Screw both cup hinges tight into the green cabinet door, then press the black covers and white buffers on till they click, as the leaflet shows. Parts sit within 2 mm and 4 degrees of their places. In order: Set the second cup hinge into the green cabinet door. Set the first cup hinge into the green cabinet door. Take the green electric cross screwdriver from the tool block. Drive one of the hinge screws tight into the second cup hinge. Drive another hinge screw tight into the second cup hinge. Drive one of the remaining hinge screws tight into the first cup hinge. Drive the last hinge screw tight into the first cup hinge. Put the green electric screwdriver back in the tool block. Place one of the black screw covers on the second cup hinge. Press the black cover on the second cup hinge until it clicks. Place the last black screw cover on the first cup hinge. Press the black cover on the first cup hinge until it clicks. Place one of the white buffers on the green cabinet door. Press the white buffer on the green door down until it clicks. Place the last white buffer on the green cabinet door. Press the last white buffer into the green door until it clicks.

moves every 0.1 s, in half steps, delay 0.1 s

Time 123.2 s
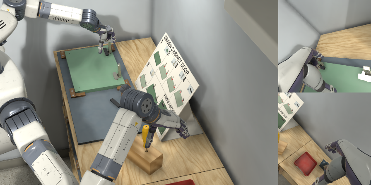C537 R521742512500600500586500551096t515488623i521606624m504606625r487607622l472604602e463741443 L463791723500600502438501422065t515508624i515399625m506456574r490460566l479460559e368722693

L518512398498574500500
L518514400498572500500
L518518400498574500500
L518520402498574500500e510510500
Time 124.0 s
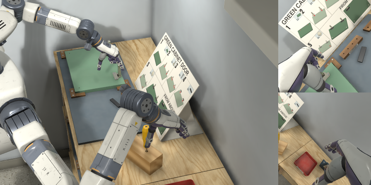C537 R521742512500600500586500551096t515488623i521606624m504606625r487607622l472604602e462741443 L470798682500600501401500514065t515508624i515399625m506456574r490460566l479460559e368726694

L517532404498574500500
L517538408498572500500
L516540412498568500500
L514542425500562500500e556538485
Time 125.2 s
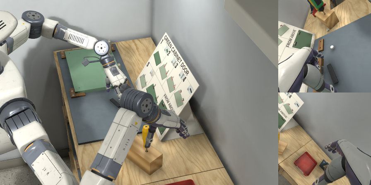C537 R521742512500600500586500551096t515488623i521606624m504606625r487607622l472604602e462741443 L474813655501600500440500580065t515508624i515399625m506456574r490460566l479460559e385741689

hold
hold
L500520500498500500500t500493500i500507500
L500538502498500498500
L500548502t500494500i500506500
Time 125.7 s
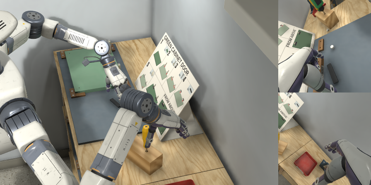C537 R521742512500600500586500551096t515488623i521606624m504606625r487607622l472604602e462741443 L474813655501600500440501580063t515507624i515401625m506456574r490460566l479460559e385742689

L502540502t500494500i500506500
L500526498t500493500i500506500
L500510498t500493500i500506500
Lt500494500i500506500
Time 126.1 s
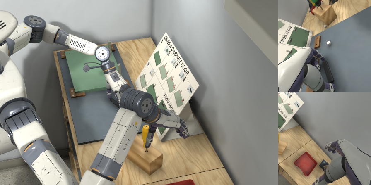C537 R521742512500600500586500551096t515488623i521606624m504606625r487607622l472604602e462741443 L474821655501600499440502580049t515498624i515410625m506456574r490460566l479460559e386747688

Lt500493500i500506500
Lt500494500i500501500
Lt500493500i500506500m500500499r500500499
Lt500486500i501513500m500500497r500500497l500500498
Lt501481499i502520499
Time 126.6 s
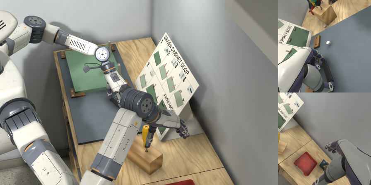C537 R521742512500600500586500551096t515488623i521606624m504606625r487607622l472604602e462741443 L474821655501600499440501580044t515494624i515414625m506456574r490460566l479460559e386747688

Lm500500497r500500497l501500497
L502502500t501480499m500500497r500500497
Li501518498m500500497r500500497l501499498
Lm500500497r500500497l500500498
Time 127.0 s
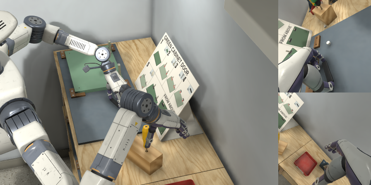C537 R521742512500600500586500551096t515488623i521606624m504606625r487607622l472604602e462741443 L474821655501600499440502580042t515493624i516416625m506456570r490460562l479460556e386747688

hold
Lm500500497r500499497l500500498
hold
L500494500500494500500
L498480502498484500500m500500497r500499498l500499498e489474508
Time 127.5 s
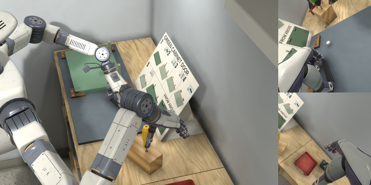C537 R521742512500600500586500551096t515488623i521606624m504606625r487607622l472604602e462741443 L475821655501600499440501580042t515493624i516416625m506456566r490460558l479460553e386747688

L496466511500466500500e474460514
L491458522500448500500e460446519
L487458531500436500500m500499499r499499499l500499499e455436520
L484460539500430498500e456432515
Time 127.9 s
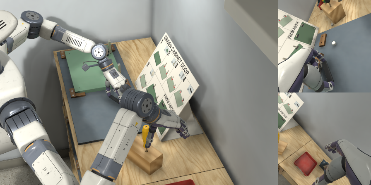C537 R521742512500600500586500551096t515488623i521606624m504606625r487607622l472604602e462741443 L474815658501600499422501562042t515493624i515416625m506456563r490459556l478459551e380737691

L485462543500426498500
L485464543500428500500e461458508
L485470543500428502500
L485470547500426500500
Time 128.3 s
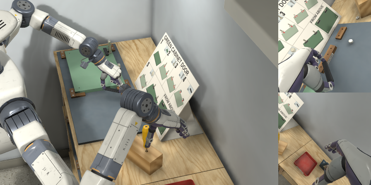C537 R521742512500600500586500551096t515488623i521606624m504606625r487607622l472604602e463741443 L471809665502600500403502526043t515493624i515416625m506455563r490458556l478458551e374728693

L488472551500426498500
L488474553500426500500
L488476553500424500500
L489478555500424500500e502498500
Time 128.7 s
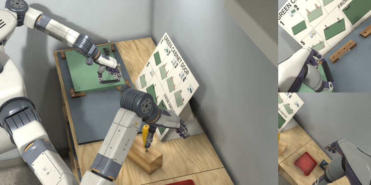C537 R521742512500600500586500551096t515488623i521606624m504606625r487607622l472604602e463741444 L468803676501600500404501472043t515493624i515416625m506455563r490458556l478458551e368729694

L489484555500426500500e512496498
L491488556500426502500e522492496
L493494556500426502500
L497500557502426502500t502480498r500499500
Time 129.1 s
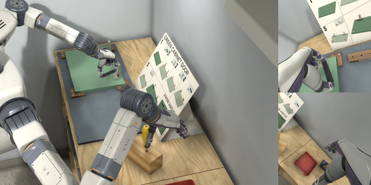C537 R521742512500600500586500551096t515488623i521606624m504606625r487607622l472604602e463741443 L466800685502600500425502434043t515493624i515416625m506455563r490458556l478458551e370728693

L501512557500426502500
L507522554500424502500e561514486
L512532547500426502500e570518481
L516540536502426502500e581522473
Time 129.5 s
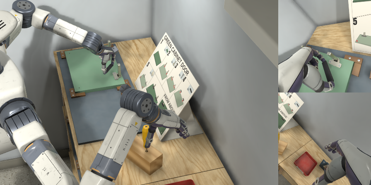C537 R521741512500600500586500551096t515488623i521606624m504606625r487607622l472604602e463741443 L466801696501600501465501406042t516493624i515415625m506455563r490457556l478458551e378730692

L518544525500432502500e578526471
L519540517500442500500
L516530512502454500500
L511522504502466500500
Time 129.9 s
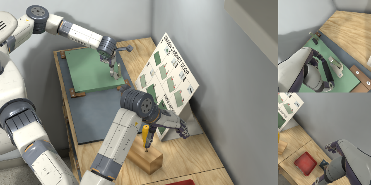C537 R521742512500600500586500551096t515488623i521606624m504606625r487607622l472604602e462740443 L469809702500600501509501400042t516493624i515415625m506455563r490457556l478458551e393735686

L506516501500478500500
L504508499500490500500
hold
hold
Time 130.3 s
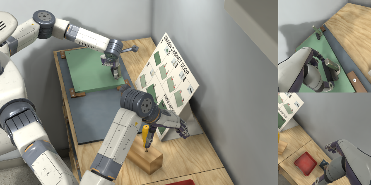C537 R521742512500600500586500551096t515488623i521606624m504606625r487607622l472604602e462740443 L470813702500600501526501404042t516493624i515415625m506455563r490457556l478458551e399738683

hold
hold
L507506503
L513514504
L512520502
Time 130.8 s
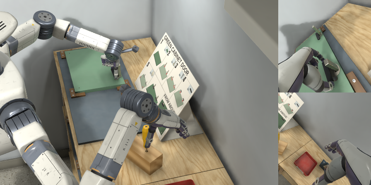C537 R521742512500600500586500551096t515488623i521606624m504606625r487607622l472604602e462740443 L471813703499600502526502404042t516493624i515415625m506455563r490457556l478458551e399738683

L506520501
L502514500
hold
hold
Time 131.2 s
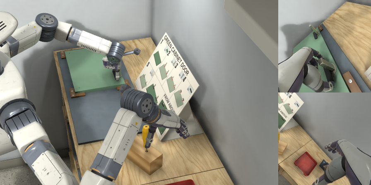C537 R521742512500600500586500551096t515488623i521606624m504606625r487607622l472604602e462740443 L473816703499600502526502403042t516493624i515415625m506455563r490457556l478458551e401741682

L500500500
hold
Lt500490500i500509500
Lt500501500i500501500
Lt500502500i500498500
Lt500504500i500496500
Lt500505500i500494500m500501503r500501502l500501501
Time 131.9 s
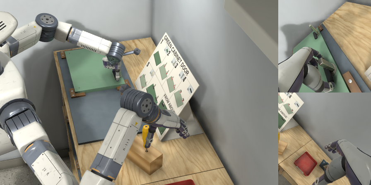C537 R521742512500600500586500551096t515488623i521606624m504606625r487607622l472604602e462740443 L473816703500600502526502403046t516495624i515413625m506455563r490457556l478458551e401741682

Lm500501507r500503503l500500503
Lt500501500i500498500m500502507r500502506l500501503
Lm500501507r500501504l501502506
L500498500m500500505r500500503
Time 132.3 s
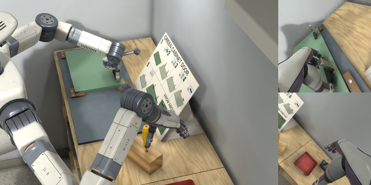C537 R521742512500600500586500551096t515488623i521606624m504606625r487607622l472604602e462740443 L473816703500600502526502403051t515499624i515408625m506457569r490460560l478459554e401741682

L500492500r500500502l500500503
L500486498r500500502l500500502
L500482498m500500501r500500502
L500484498r500500502
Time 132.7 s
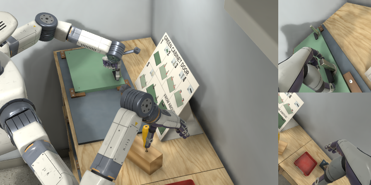C537 R521742512500600500586500551096t515488623i521606624m504606625r487607622l472604602e462740443 L472815703500600502526502404050t515498624i515409625m506457573r490460563l478460558e401740682

Lr500500502
Lr500500502l501500501
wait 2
Lt500487500i500512500
hold
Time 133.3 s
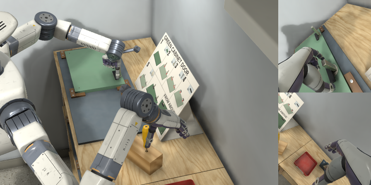C537 R521742512500600500586500551096t515488623i521606624m504606625r487607622l472604602e462740443 L472813703500600502526502404050t515498624i515409625m506457574r490460566l479461560e400739682

Lt500488500i500511500
Lt499500500i500501500
Lt500496500i501506500m500500499r500500499l500500499
Lt500498500i500505500m500500501r500499500l500501500
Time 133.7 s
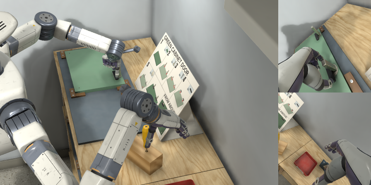C537 R521742512500600500586500551096t515488623i521606624m504606625r487607622l472604602e462740443 L472813703500600502526502404032t515485624i515421625m506457574r490460566l479461560e400739682

Lr500499500
Lm500500501r500500501
Lt500492499i500507499m500500499r500500499l500500499
Lt500497500i500501500m500500499r500501500l500499500
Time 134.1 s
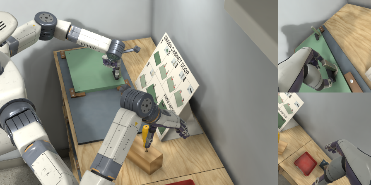C537 R521742512500600500586500551096t515488623i521606624m504606625r487607622l472604602e462740443 L472813703500600502526502403027t515484624i515426625m506457575r490459566l479461560e400739682

Lt500494499i500506499r500500499l500499499
Lt500502500i500497500m500500501r500500501l500500501
Li500497500
L500502502
hold
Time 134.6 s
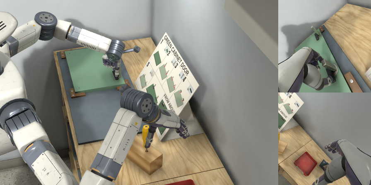C537 R521742512500600500586500551096t515488623i521606624m504606625r487607622l472604602e462740443 L472813703500600502526502403023t515480624i515428625m507457574r490460566l478461560e400739682

L500502500
L500506498
L500512498
L500518500
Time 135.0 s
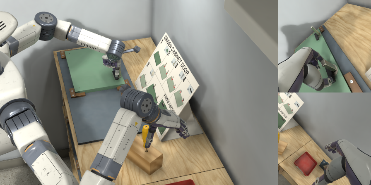C537 R521742512500600500586500551096t515488623i521606624m504606625r487607622l472604602e462740443 L472814703499600502526502403025t515481624i515426625m506457575r490460566l478461560e400740682

L500520500
L500528500t500500501
L500538500
L500544502498500502500t500497500i500503500m500500499r500500499l501500499e507516493
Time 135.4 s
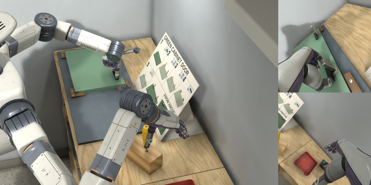C537 R521741511500600500586500551096t515488623i521606624m504606625r487607622l472604602e462740443 L473815702500600502526502404024t514480624i515425625m506457575r490460566l478461560e401741682

L500548502t501491499i501509499m500500497r500500497l501500497e511514490
L498552502t502486498i502515498e509516492
Lt503485497i503516497m500500497r500500497l501500497
Lt503485498m500500497r500500497l501500497
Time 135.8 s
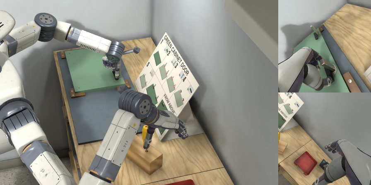C537 R520741511500600501586499551096t515488623i521606624m504606625r487607622l472604602e463741444 L473815702501600502527502404024t513480624i514425625m507457572r490460564l479461558e401740681

Lt503487498i503515498m500500497r500500497
Lt503490499i501509499m500500497r500500497l500500498
L494544511t503496500i500499501l500500498
L494520511t503499501i499495501m499500500r500499500l500499500
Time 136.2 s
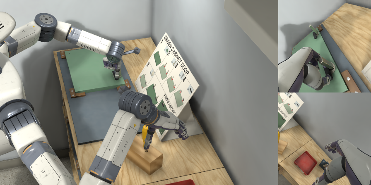C537 R520742510500600500586500551096t515488623i521606624m504606625r487607622l472604602e462741443 L474815701502600501526500403011t513474622i517438623m507457569r490460561l479461555e401740681

L493494509t502504502i498490502m500500502r500500502l500500502
L495466509t501508502i498486503m500499504r499499505l500500505
L499440504t501507501i499489502m500499504
L499418494502504502500m500499503r500499503
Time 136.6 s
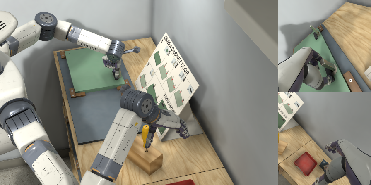C537 R521742513500600500586500551096t515488623i521606624m504606625r487607622l472604602e463741443 L473812703500600501526501404022t515479624i515427625m506456571r490460563l479461557e400737683

L499418484502510500500t500502500m500500503r500500502l500500501e489454506
L503436457500522500500l500500501
L508458428500532500500
L509480403498540502500
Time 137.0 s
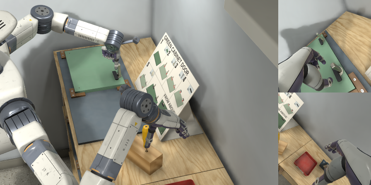C537 R521741512500600500586500551096t515488623i521606624m504606625r487607622l472604602e463741443 L473798697500600501517501401028t515483624i515424626m506456574r490459566l478461559e397730684

L509492393500542500500e504486497
L508504389498542500500
L508510387498542500500
L511516391498542500500
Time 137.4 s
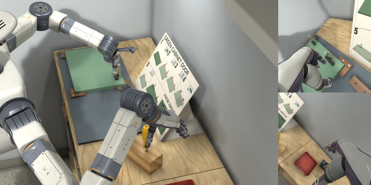C537 R521742512500600500586500551096t515488623i521606624m504606625r487607622l472604602e463741443 L474796680500600502493502400028t515483624i515424626m506456574r490459566l478461560e397728684

L511520391498542500500e524502486
L509524391498542500500
L509526391498542500500
L509530393500542500500
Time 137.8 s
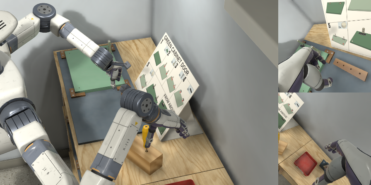C537 R521742512500600500586500551096t515488623i521606624m504606625r487607622l472604602e463740443 L476800656500600501462501407028t515483624i515424626m506456574r490459566l478461560e403730680

L510534397500542500500e538514474
L509538405498540500500e536514474
L507538420498534500500
L505536442498526500500
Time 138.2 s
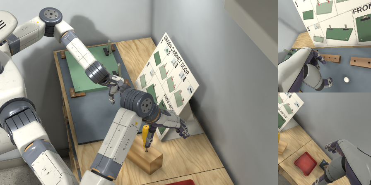C537 R521741512500600500586500551096t515488623i521606624m504606625r487607622l472604602e463741443 L478807637500600501439500421028t515483624i515424626m506456574r490459566l478461560e410733675

L502530465500518500500
L500520486
hold
hold
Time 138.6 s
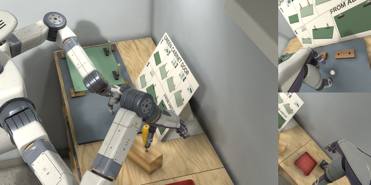C537 R521742512500600500586500551096t515488623i521606624m504606625r487607622l472604602e463741443 L478812630500600501431500428028t515483624i515424626m506456574r490459566l478461560e412735674

hold
hold
L500520498503500495500t500495500i500506500
L499538496505500493500
L499548496505500495500t500495500
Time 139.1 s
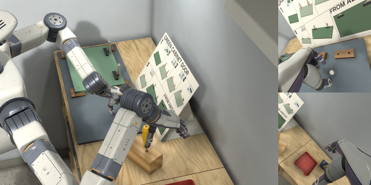C537 R521742512500600500586500551096t515488623i521606624m504606625r487607622l472604602e463741443 L478814630501600502431502428024t515481624i515426626m506456574r490459566l478461560e412736674

L500540500t500496500i500506500e507518493
L500524500t500496500i500506500
Lt500496500i500506500
L500500500t500496500i500506500
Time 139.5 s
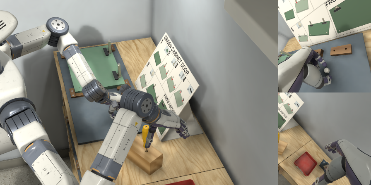C537 R521742512500600500586500551096t515488623i521606624m504606625r487607622l472604602e463741443 L478820630503600503431504428015t515475624i515434626m506456574r490459566l478461560e414740672

Lt500496500i500506500
Lt500496500i501506500
Lt500496500i501506500
Lt500496500i501506500
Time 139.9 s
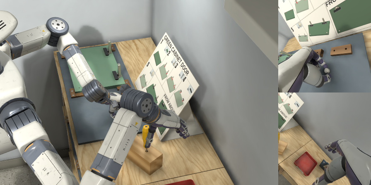C537 R521742512500600500586500551096t515488623i521606624m504606625r487607622l472604602e463741443 L478820630503600503431504428008t515471624i516440626m506456574r490459566l478461560e414740672

Lt500496500i501506500
Lt500498500i500504499
Lt501494498i501508497m500500498r500500498l501500499
Lt501491497i501510496m500500497r500500497l501500497
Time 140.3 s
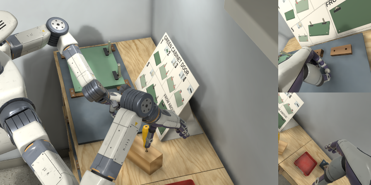C537 R521742512500600500586500551096t515488623i521606624m504606625r487607622l472604602e463741443 L478820630503600503431504428005t515470625i516443627m506456574r490459566l478461560e414740672

L496492503
L491474510500496500500t501489498i502510497m500500497r500500497l501500497
L474460529500490500500m500500497r500500497l501500497
L451460550500484500500m500500497
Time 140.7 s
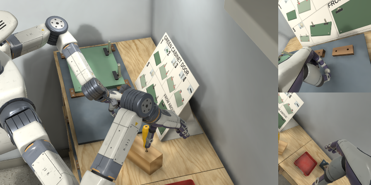C537 R521742512500600500586500551096t515488623i521606624m504606625r487607622l472604602e463741443 L477817631503600503432504427004t515469624i516444626m506456571r490460562l479461556e413739673

L433466572500478500500i501511496m500500497r500500497l500500498e437472549
L424472581500476500500t501491497m500500497l500500498e424474553
L418476584500476500500e417478550
L416482585500476500500m500500497r500499497l500499498e409486549
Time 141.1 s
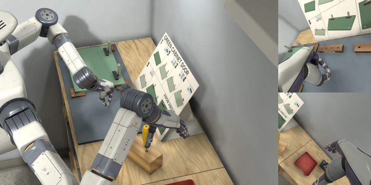C537 R521741512500600500586500551096t515488623i521606624m504606625r487607622l472604602e463741443 L465811645503600504443505418004t515469625i516444626m506456567r490460559l479461553e402735681

L418488584500476500500e405488542
L419490586500476502500e401488538
L420494584500476502500m500499498r500499499l500499499e404492530
L418498584500476502500e399496525
